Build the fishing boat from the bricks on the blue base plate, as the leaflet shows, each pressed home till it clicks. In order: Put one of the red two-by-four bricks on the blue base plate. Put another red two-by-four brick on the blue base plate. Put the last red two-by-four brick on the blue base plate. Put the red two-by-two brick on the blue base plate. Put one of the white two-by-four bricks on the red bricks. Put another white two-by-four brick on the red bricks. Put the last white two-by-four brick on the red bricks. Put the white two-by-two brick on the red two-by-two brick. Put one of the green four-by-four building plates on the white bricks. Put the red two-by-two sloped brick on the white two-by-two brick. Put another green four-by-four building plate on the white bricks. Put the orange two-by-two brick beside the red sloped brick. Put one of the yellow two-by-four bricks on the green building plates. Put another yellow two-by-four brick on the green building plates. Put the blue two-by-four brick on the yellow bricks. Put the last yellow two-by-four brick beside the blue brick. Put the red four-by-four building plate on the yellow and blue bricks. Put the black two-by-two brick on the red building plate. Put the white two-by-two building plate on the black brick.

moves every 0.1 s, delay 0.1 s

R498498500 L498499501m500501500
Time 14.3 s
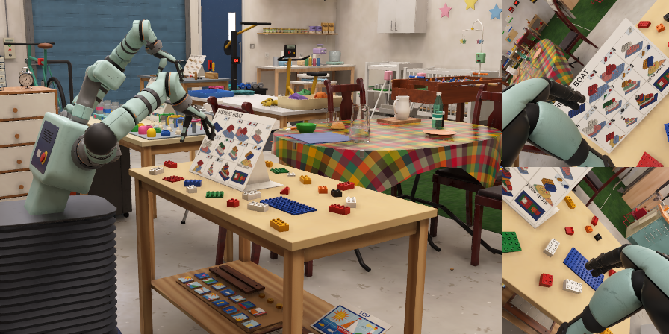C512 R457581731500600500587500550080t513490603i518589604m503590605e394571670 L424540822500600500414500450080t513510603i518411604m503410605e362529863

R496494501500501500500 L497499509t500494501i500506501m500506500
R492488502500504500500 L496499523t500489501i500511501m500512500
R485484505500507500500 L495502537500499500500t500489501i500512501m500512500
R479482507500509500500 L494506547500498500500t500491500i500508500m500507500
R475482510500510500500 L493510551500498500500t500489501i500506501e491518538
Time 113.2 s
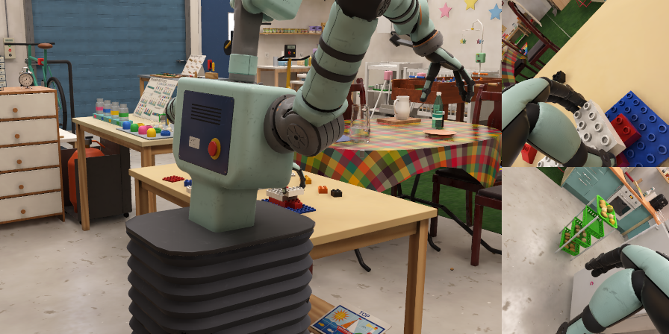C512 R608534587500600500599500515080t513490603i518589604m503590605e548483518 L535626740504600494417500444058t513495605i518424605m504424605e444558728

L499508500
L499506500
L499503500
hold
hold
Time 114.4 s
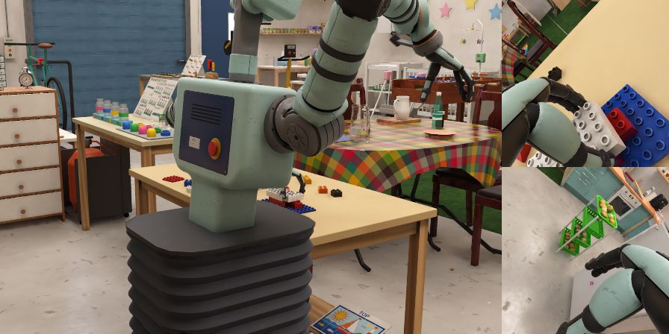C512 R608534587500600500599500515080t513490603i518589604m503590605e548483518 L535630741504600495417501445058t513495605i518424605m504424605e444562728

hold
hold
hold
L499502500t501469495i499521499m500510500
L499505500t502461491i499527497m500513499
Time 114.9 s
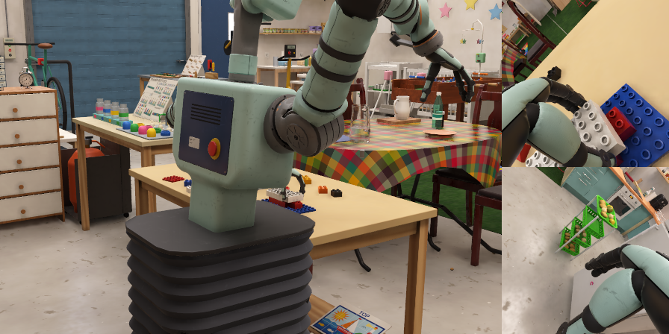C512 R608534587500600500599500515080t513490603i518589604m503590605e548483518 L535631741504600495417501444058t513495604i518424605m504424605e444562728

L499507499t502460490i499527496
L499510499t503458489i499528495m500514498
L499512500t503459489
L499512500
L499513500
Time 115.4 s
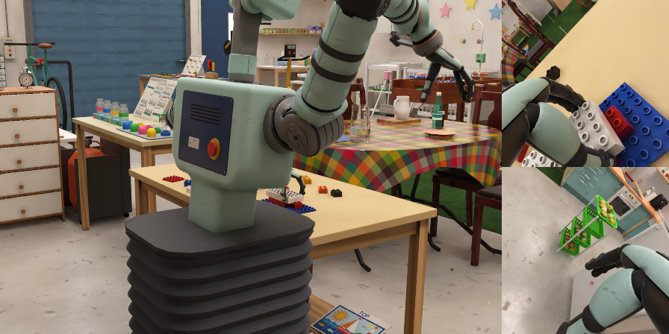C512 R608534586500600500599500515080t513490603i518589604m503590605e548483518 L535632741505600495417501444057t512495604i517425605m503425605e444563727

hold
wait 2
L498509500t502478498i500514500m500507500
L498506500t500499500i500500501m500500501
L498503500t500501500i500499500m500499500
L499500500t500502500i500499500m500499500
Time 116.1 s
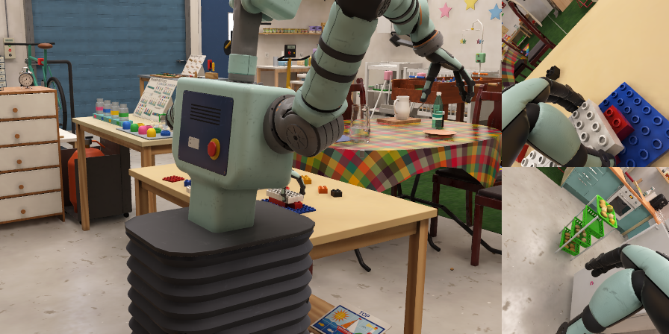C512 R608534586500600500599500515080t513490603i518589604m503590605e548483518 L535632741505600496417501444059t512496604i517424605m503424605e444564727

L499497499t500502500i500499500m500499500
L499495499t500502500i500498500m500498500
L499495498t500508500i500493500m500492500
L499496498t500509500i500493500m500489500
L500497499t501506500i500494500m500493500
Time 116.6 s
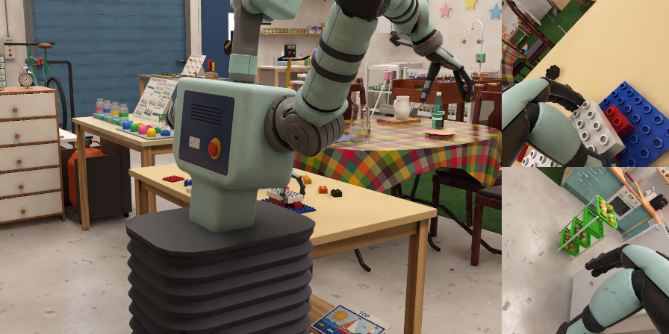C512 R608534587500600500599500515080t513490603i518589604m503590605e548483518 L535632741504600495417501444068t512501604i517421605m503420605e444563727

L500496500i500498500m500498500
L500492500m500502500
L499487499t500499500
L499481499
L499478499
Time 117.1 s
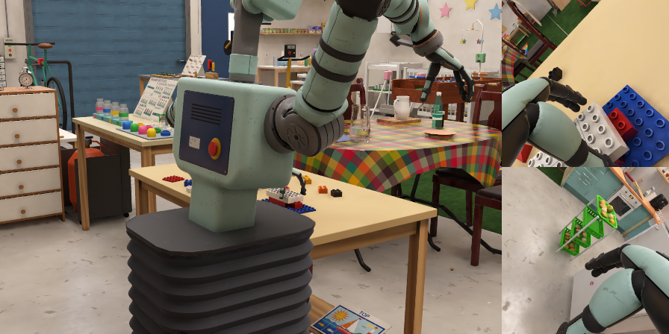C512 R608534587500600500599500515080t513490603i518589604m503590605e548483518 L535630741504600495417501444079t513507604i517415605m503414605e444561728

L499485499
hold
hold
hold
hold
hold
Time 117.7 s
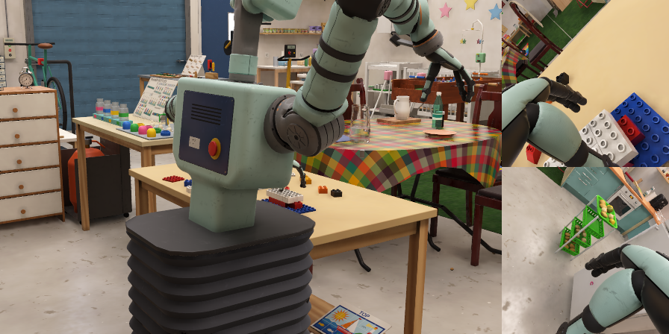C512 R608534587500600500599500515080t513490603i518589604m503590605e548483518 L535623741504600495417501444078t513506604i517415605m503415605e443557728

Lm500506500
Lt500502500i498498500m500521495
Lt500503499i496497499m501540479
Lt500504499i496497499m502540462
Lm501526467
Lm501509481
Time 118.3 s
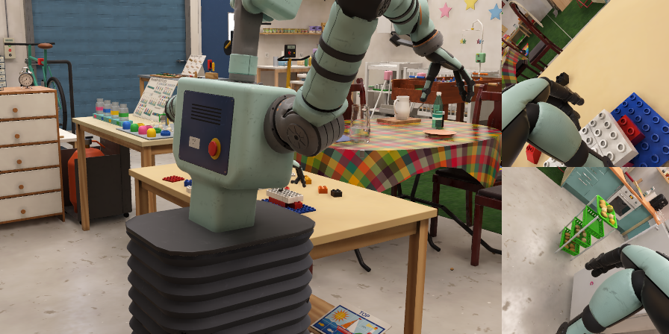C512 R608534587500600500599500515080t513490603i518589604m503590605e548483518 L535623741504600495417501444061t513509603i514412604m504459577e443557728

hold
Lm500501495
L498498500t500493501i500502501m500500496
L488497504500495500500t500487501i500508501
L476496509500490500500t500485501i500511501e486484497
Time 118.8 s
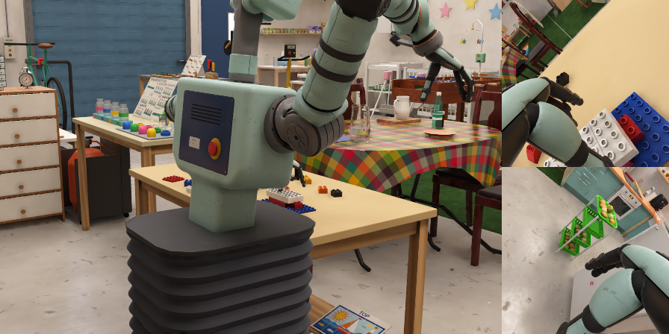C512 R608534587500600500599500515080t513490603i518589604m503590605e548483518 L534623741504600495417501444056t513507604i513412604m505463563e443556728

L465497513501486501500t500494500i500512500e481478495
L459498515501483501500t500495500i500505500e481475494
L457499517500482501500
L457500517500482501500t500491500i500507501m500500499
L458500519501482501500t500499500i500503500
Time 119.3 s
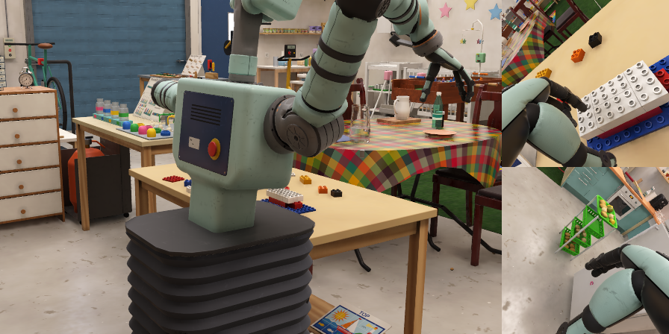C512 R608534587500600500599500515080t513490603i518589604m503590605e548483518 L514622750505600497438500422038t513495604i513424605m505463563e433544725

L458501520501483501500t500492500i500509500
L458502521501483501500t500503500i500499500
L459503522500482502500
L460503524500482502500
L461503525501482501500t500502500
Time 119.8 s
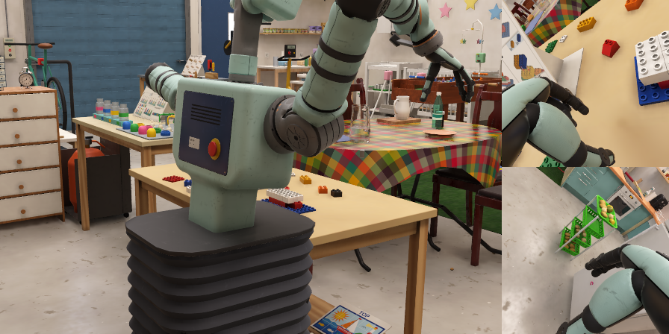C512 R608534587500600500599500515080t513490603i518589604m503590605e548483518 L491624762504600498467500406034t513493605i513428606m505463562e430531722

L462503525501482501500
L462504525500482501500
L462503526500482502500
L462501526500482502500
L462500526501482501500
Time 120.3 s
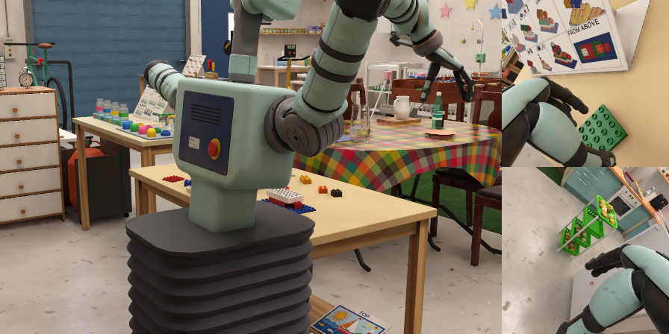C512 R608534587500600500599500515080t513490603i518589604m503590605e548483518 L470627777502600499501499400036t513494605i513428606m505463562e429529721

L461500526501482502500
L461500525500482502500
L463500524500483501500
L469503520500485501500
L477507515500488501500
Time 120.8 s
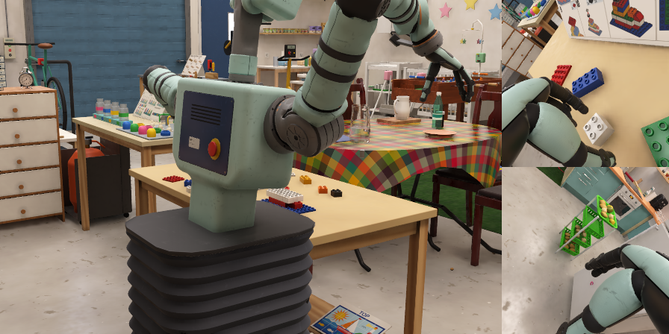C512 R608534587500600500599500515080t513490603i518589604m503590605e548483518 L450628790501600500531499405036t513494605i513428606m505463562e428533721

L488505507500493501500
L497501501
L500498499
hold
hold
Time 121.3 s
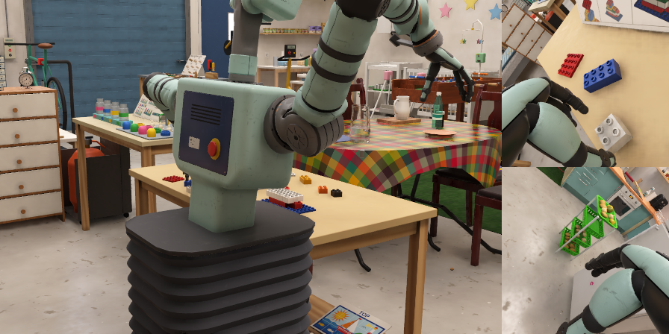C512 R608534587500600500599500515080t513490603i518589604m503590605e548483518 L444630794500600499542499409036t513494605i513428606m505463562e428539722

hold
L501498499
hold
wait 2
L499502498501500500500t500495500i500503500
L498507498
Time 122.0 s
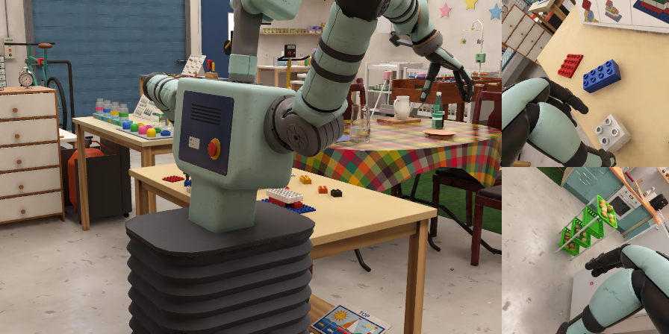C512 R608534587500600500599500515080t513490603i518589604m503590605e548483518 L444630794500600499542499409036t513494605i513428606m505463562e428539722

L499509499i500503500
L500508499t500496500i500503500
L500508499t500496500i500504500
L500507499
L499504499t500496500i500505500
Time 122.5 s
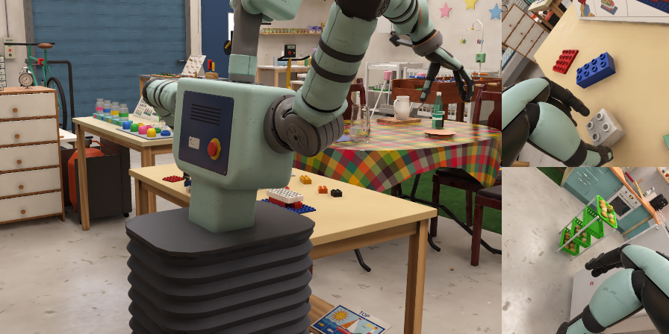C512 R608534587500600500599500515080t513490603i518589604m503590605e548483518 L444635794500600500542500409028t513488605i513432606m505463562e427544722

L499502499t500496500i500505500
Lt500496500i500506500
L500500499t500496500i500506500
Lt500496500i500506500m500500501
L500497498t500496500
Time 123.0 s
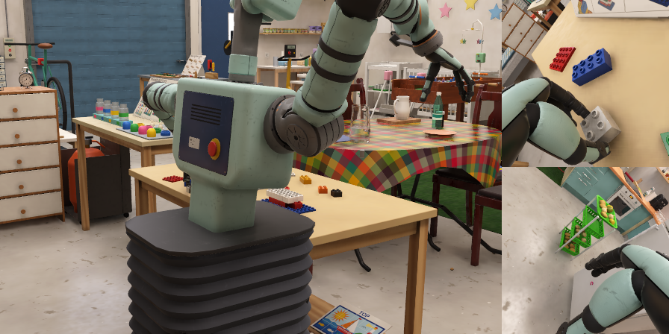C512 R608534587500600500599500515080t513490603i518589604m503590605e548483518 L444638794500600500542500409018t513483605i513440606m505463562e427546722

L500487498500501500500t500496499i500506498
L502474497500503500500t500488497i501513496m500500498
L510466492500508500500t501481495i502519494m500500497
L520466485500514500500t502480494
L531478477500517500500t502480494i503519494m500500497
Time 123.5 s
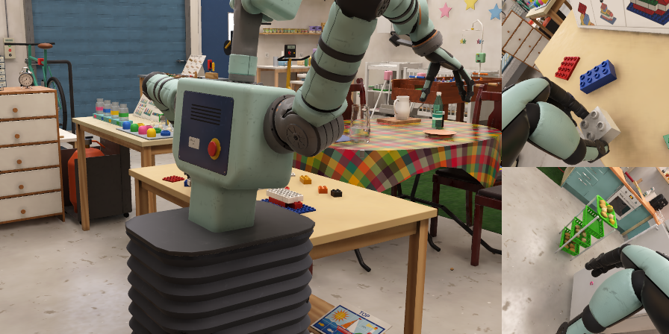C512 R608534587500600500599500515080t513490603i518589604m503590605e548483518 L446629793500600500536500407016t513481604i513443605m505463561e428536722

L539491472500517500500
L542499472500517500500t501481495m500500497
L543501472499518499500
L543499473499518499500
L544497474500517499500m500500498
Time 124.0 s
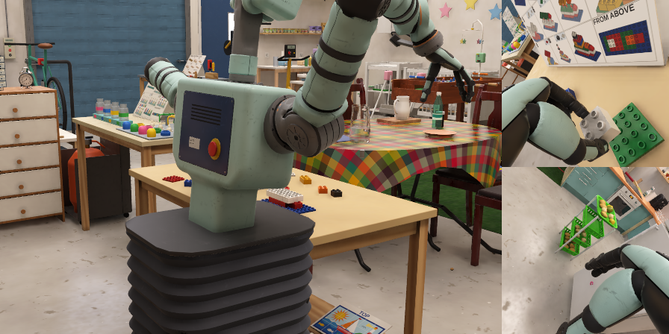C512 R608534587500600500599500515080t513490603i518589604m503590605e548483518 L467624779499600501504501400015t513481604i513442605m505463557e430527721

L545495474500517500500
L545493475500518500500
L544494476499518499500t502481495m500500498
L544493476499517499500
L543494475500517500500
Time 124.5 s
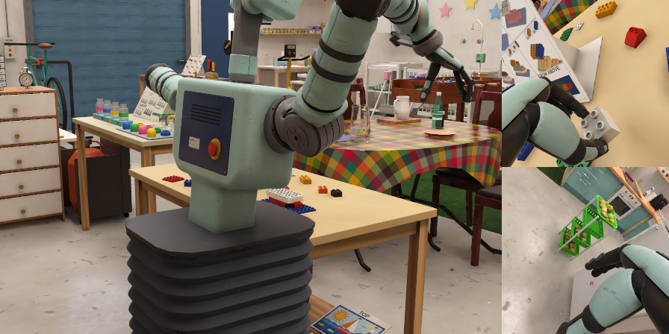C512 R608534587500600500599500515080t513490603i518589604m503590605e548483518 L492622766500600501471501404015t513481604i513442605m505463555e430533722

L543495473500518500500m500499499
L543495472500518499500
L542496471500517499500
L541497470500517500500
L540498470500517500500e519523507
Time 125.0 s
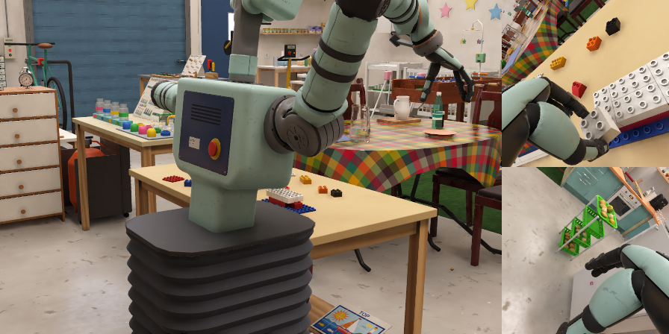C512 R608534587500600500599500515080t513490603i518589604m503590605e548483518 L516621752500600501442500419016t513481604i513442605m505462553e434547726

L539499470499517499500
L538500471499517499500
L532502475500514499500
L523503481500510500500
L512502489500505500500
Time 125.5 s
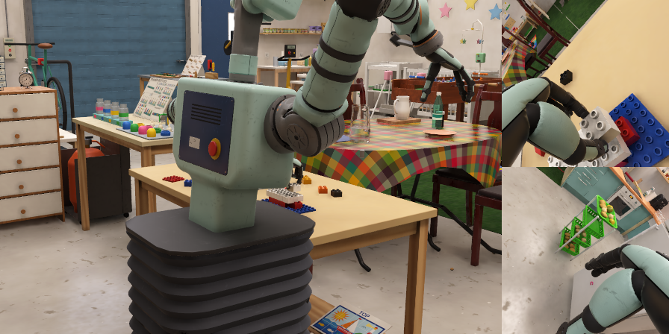C512 R608534587500600500599500515080t513490603i518589604m503590605e548483518 L537621736500600501420500441016t513481604i513442605m505462553e446560729

hold
hold
hold
hold
hold
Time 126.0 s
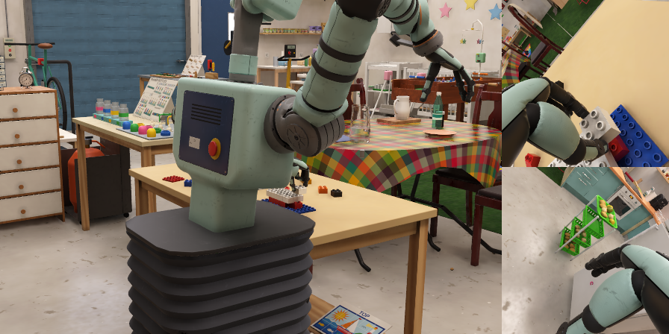C512 R608534587500600500599500515080t513490603i518589604m503590605e548483518 L540622734500600501417500444016t513481604i513442605m505462553e448562729

hold
L499499500
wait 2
L499498499
L499499499
L499503500499500499500
L499507502498499498500
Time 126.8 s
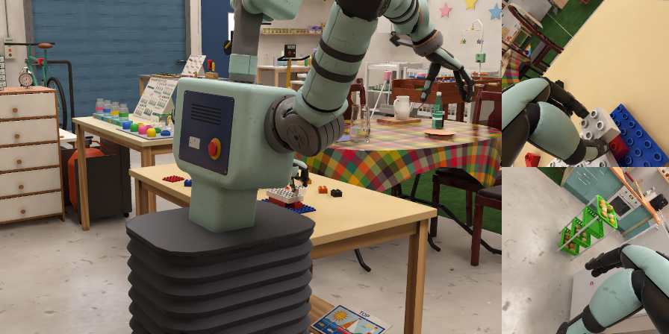C512 R608534587500600500599500515080t513490603i518589604m503590605e548483518 L540623734500600500417500444016t513481604i513442605m505462553e448562729

L499508502
L500509500
L500510499
L499508500
L498505500t503481495
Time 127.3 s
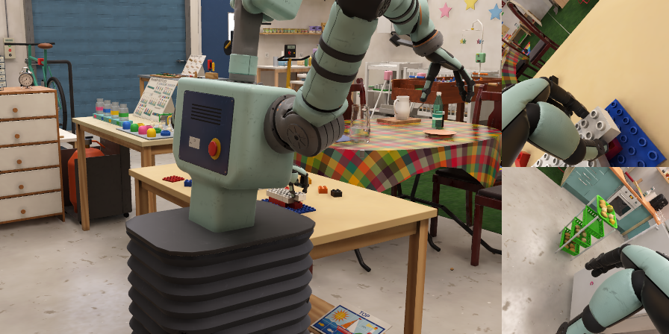C512 R608534587500600500599500515080t513490603i518589604m503590605e548483518 L540629735501600499417500444016t513481604i513442605m505462553e448566728

L499503500
hold
hold
hold
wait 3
L499497499
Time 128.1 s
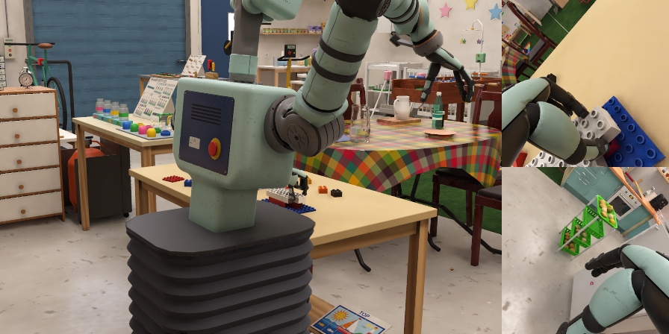C512 R608534587500600500599500515080t513490603i518589604m503590605e548483518 L540630735501600499417501443016t514481604i513442605m505462553e448567727

hold
hold
L500499499
hold
L500499500501501500500
L499500501501502500500
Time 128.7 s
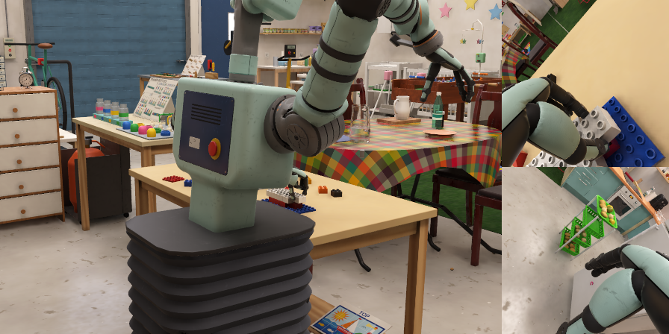C512 R608534587500600500599500515080t513490603i518589604m503590605e548483518 L540630735501600499417501444016t514481604i513442605m505462553e448567727

hold
hold
L500499499
L500500499
L499501499
